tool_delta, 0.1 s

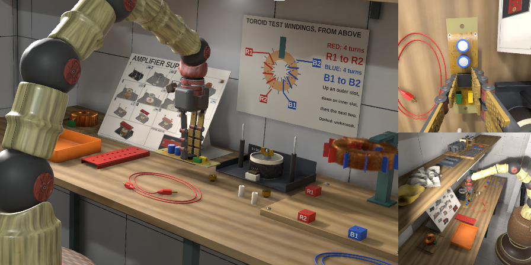R 2 515 1767, 0 100 -2, 65 1 76, 27. Base. Camera 585, 1 25 97, 100 -6 0

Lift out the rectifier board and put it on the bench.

R535509512500501500490 B500500500
